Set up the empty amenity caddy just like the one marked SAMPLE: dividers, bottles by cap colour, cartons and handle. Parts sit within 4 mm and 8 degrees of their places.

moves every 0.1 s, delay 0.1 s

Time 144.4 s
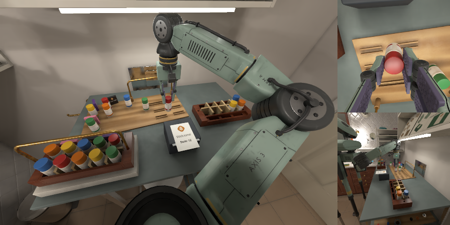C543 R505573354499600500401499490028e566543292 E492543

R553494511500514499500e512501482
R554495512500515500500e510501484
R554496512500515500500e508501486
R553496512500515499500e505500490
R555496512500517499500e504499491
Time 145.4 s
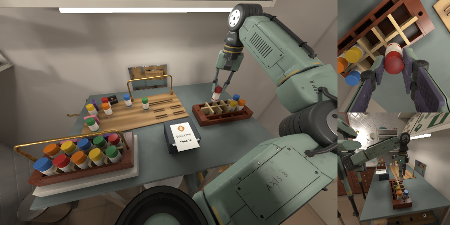C543 R564569366499600500412499548028e571543284 E492543

R534502508501506499500
R522506505
R510508503
R502506502
hold
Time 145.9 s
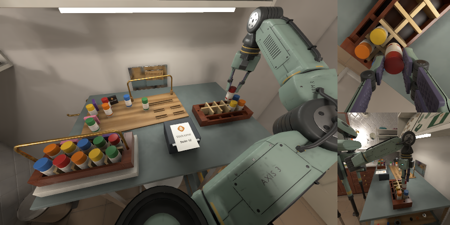C543 R577571369500600500416500555028e571545286 E492543

hold
hold
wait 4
R499501500
R500504500499501501500
R500508500
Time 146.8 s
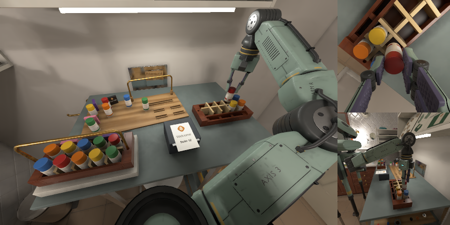C543 R577572369500600500416500555028e571546286 E492543

R500513500e503503496
R500516499
R500517499
R501517500
R500516500
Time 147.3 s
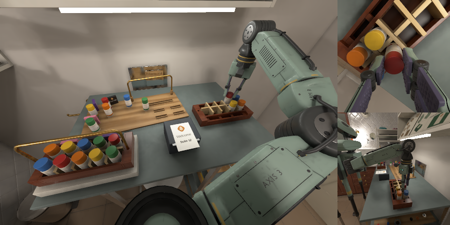C543 R577580369499600500416500555028e574549284 E492543

R500512500
R500508500
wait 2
R500500500
hold
R500500500500500500510
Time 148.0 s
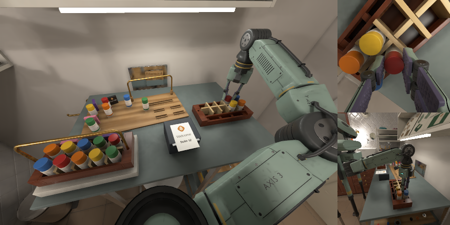C543 R576584369499600500416499555028e575551283 E492543

R500500500500500500506
hold
hold
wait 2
R500494500
R500488500
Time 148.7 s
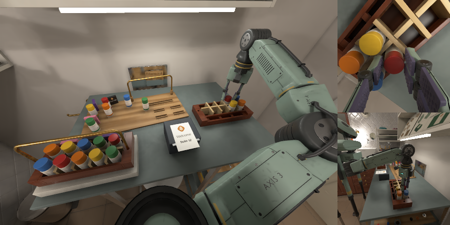C543 R577584369499600500416500555034e575551283 E492543

R498483500
R495482500
R485486500500498500500e495490501
R474492501501496501500e497493499
R461497501502492502500e500499498
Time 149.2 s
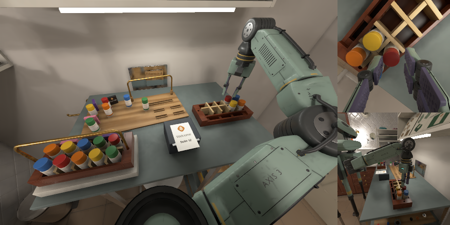C543 R572576369499600500415499553034e572547284 E492543

R453499501503488502505e502503499
R450500501505484503500e502503501
R449500502505483504500
R449500501505483504500
R448499502506483503500e498505508
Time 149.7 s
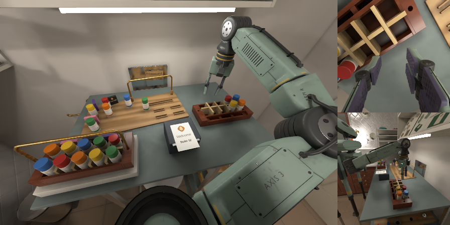C543 R547575370494600507405492530039e573549285 E492543

R446498501506483503500e496503510
R445498501506483502500e494502513
R446499502506484502500e493502514
R445499502506485502500e491502517
R447499501506485502500e489501518
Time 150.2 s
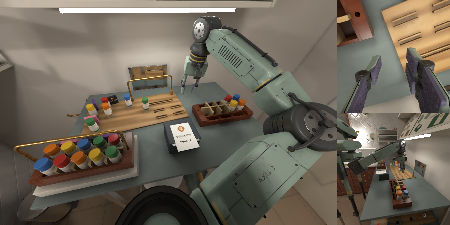C543 R517575370487598515401487499039e570550292 E492543

R446499501506485501500e487500519
R446500502506485501500e485501521
R447500502506485501500e484501521
R446500501507484501500e483502522
R445499501508484501500e481500522
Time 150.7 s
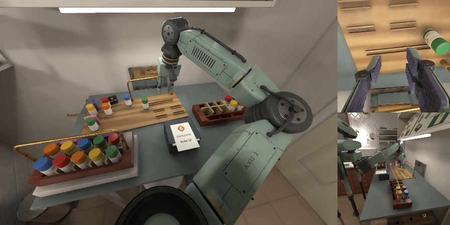C543 R488574371481596521406488469039e561550304 E492543

R447500501508484500500e480500521
R450500501509484500500e478499520
R449499502509484500500e477498519
R451499501508485499500
R454499501507488499500
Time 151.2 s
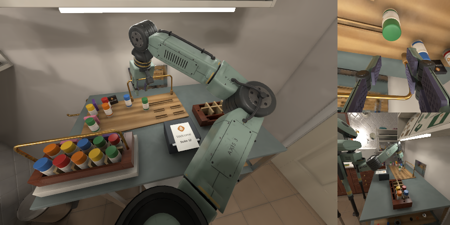C543 R460574372474592529419496441039e548549315 E492543

R461500501505492500500
R473503501e485498509
R485505501
R494504500
R499501500
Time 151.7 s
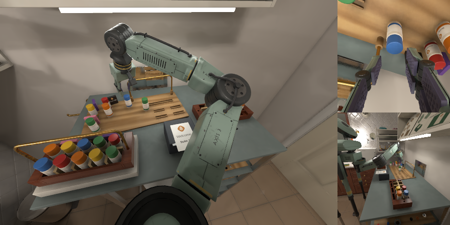C543 R444575372472591531425500433039e541548320 E492543

hold
hold
hold
hold
R501503500
R501506500
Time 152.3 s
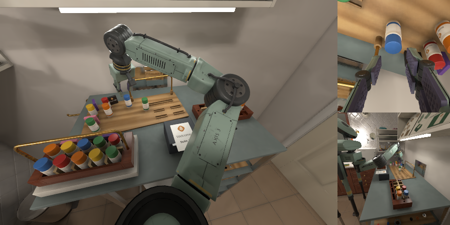C543 R444575372472591532425500434039e541549320 E492543

R501511500
R500515500
R500517500
R500516500500500500485
R500512500
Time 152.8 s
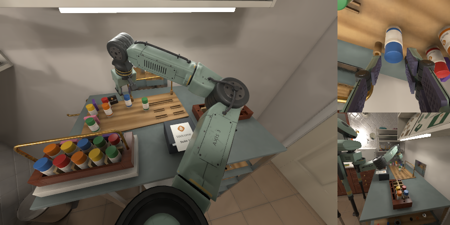C543 R445583372472591531425500434039e543553320 E492543

R500508500e502501499
hold
hold
R500502500
hold
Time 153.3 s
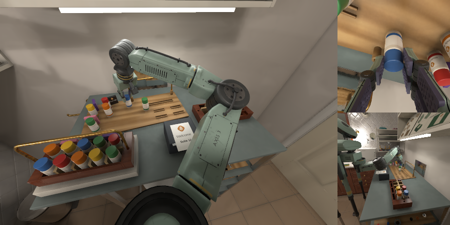C543 R445585372472590532425500434028e543553320 E492543

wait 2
R500496500
R501488500
R506476500
R515467500500499500500
R527463500500498500500e512488487
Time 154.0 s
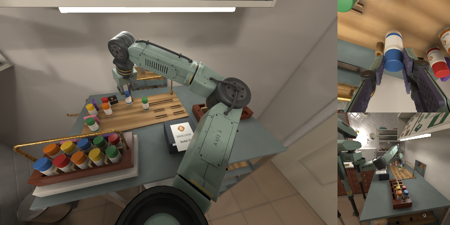C543 R448576372472591531426500433028e543550319 E492543

R538464500500496500500e518490483
R545471499500494499500e523498482
R548479497500493499500e524504483
R550487496499493499500e526509482
R553491494499492499500e527512480
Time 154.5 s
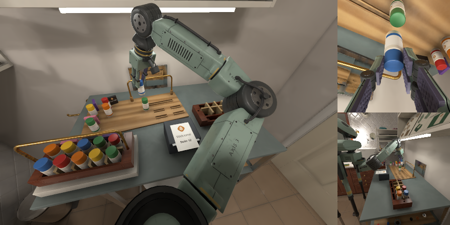C543 R471562371469591528433500426028e556550309 E492543

R554496493499492500500e527514478
R555499492500493500500
R554502492500493499500
R553503492499493499500e521514478
R554504492499494499500e522503469
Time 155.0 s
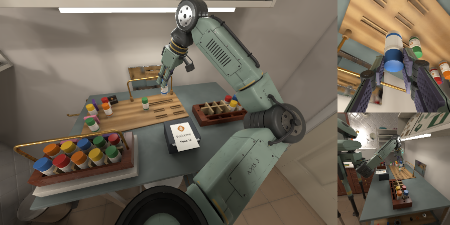C543 R500561367466591523444500417028e569559297 E492543

R554505492500494500500e521501466
R554506491500493500500e518498466
R554507491499493500500e515499469
R553506491500494499500e511494472
R554506492500494499500e509497475
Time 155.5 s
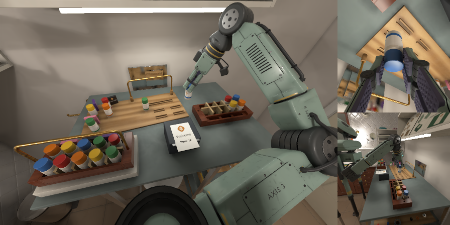C543 R530565362463591519455500411028e579558279 E492543

R554505491500493500500e507495476
R552506492500493500500e505495480
R553505491501493500500e503490482
R552505491500493500500e501492487
R545505493500495500500e500491490
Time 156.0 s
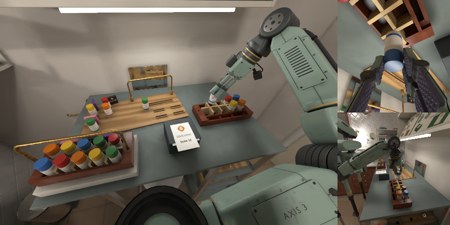C543 R558567357460590514467500406028e581555269 E492543

R536507495e500493492
R521508497e501498495
R510509498500500499500
R503506500
hold
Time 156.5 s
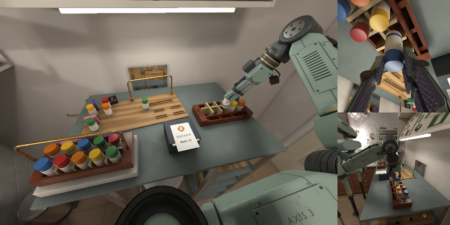C543 R569571355460591513469500405028e582555267 E492543

hold
hold
R499502500
R500504500501500501500
R500508499
R500512499
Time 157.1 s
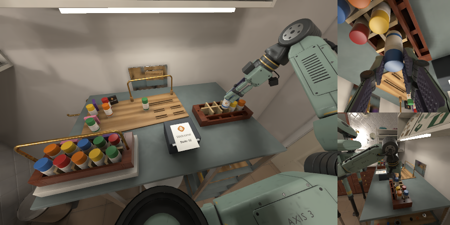C543 R569573355459590514469501405028e582556266 E492543

R500516500
R500519501e503509496
R500518500e503508497
R500515499e502506495
R500511500e502507498
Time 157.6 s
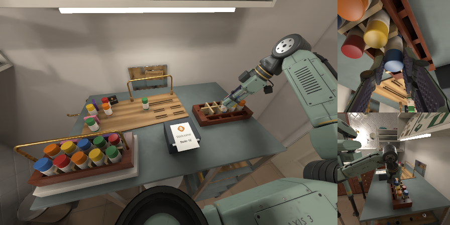C543 R569582355459590514469501405028e584561264 E492543

R500507500e501503498
Re500500499
R500501500
hold
hold
hold
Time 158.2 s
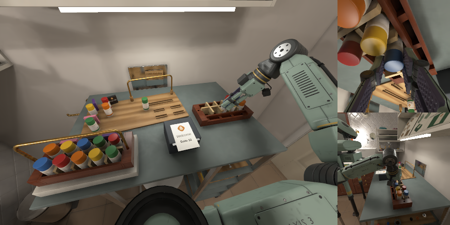C543 R569584355459590514469500405028e584561263 E492543

hold
R501501500
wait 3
R501501500500500500510
R501501500500500500505
hold
hold
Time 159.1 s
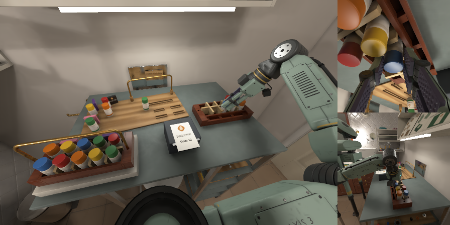C543 R569584355459590514469500405033e584562263 E492543

hold
hold
hold
R500494500
R499488500
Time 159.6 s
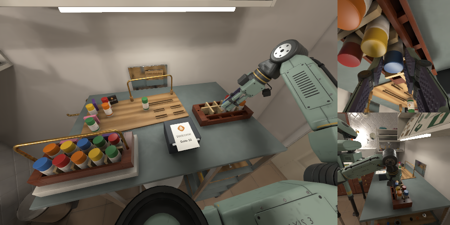C543 R569583355459590514469500405033e584561263 E492543

R498483500
R495482500
R486486500
R475493500e499493498
R461497500499502499500e499492496
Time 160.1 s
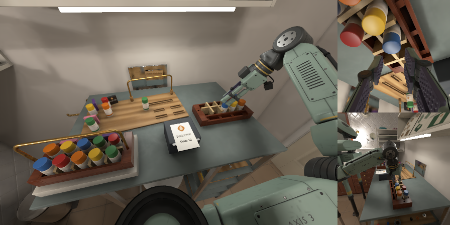C543 R563576355459590514469501405033e583557264 E492543

R452500499498505498506e499493496
R449500499498506498500e498492498
R446499499498506498500e496488501
R447499500498506499500e494485505
R446499500498506499500e493484508
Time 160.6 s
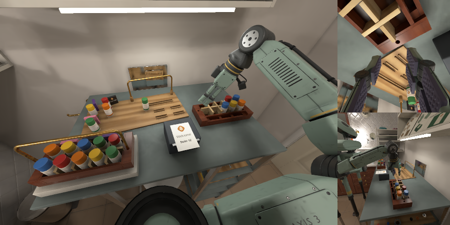C543 R536576355464592515459499409039e581551265 E492543

R447499499499506499500
R446498499499506498500e493495520
R448499500499506498500e492498524
R445499500499505499500e490501531
R446499499499505499500e487498532
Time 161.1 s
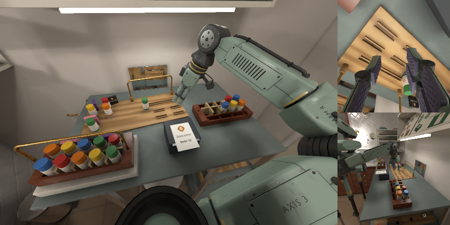C543 R507575355470594517449499414039e576547276 E492543

R447499499499505499500e484499535
R447500500499506499500e481503540
R448500500499506499500e478501539
R448500500499506499500e474499539
R446499499499506499500e469498540
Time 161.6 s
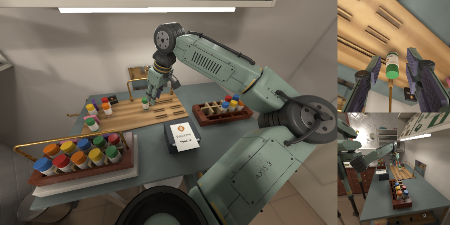C543 R478575355474595518440498420039e565547297 E492543

R446500499499506499500e465502542
R447500499499506499500e462499538
R446500500499506499500e457500537
R446500500500506498500e455495531
R447500500500507498500e452497529
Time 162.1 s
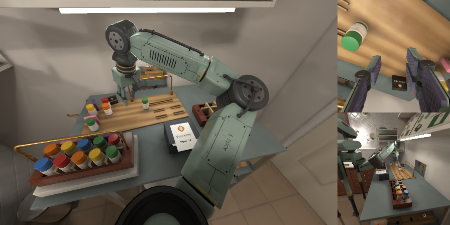C543 R449575354479596518431499427039e543545317 E492543

R449499499500506499500e451498525
R453500499500505499500e455496519
R460500499e463494512
R473502500e477496506
R485505500500500501500
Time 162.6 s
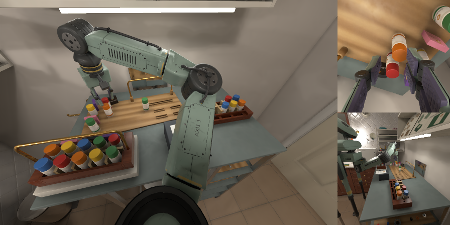C543 R426575354483597519426501433039e521543326 E492543

hold
R499501500
R500500500
hold
R500501500
R500503500
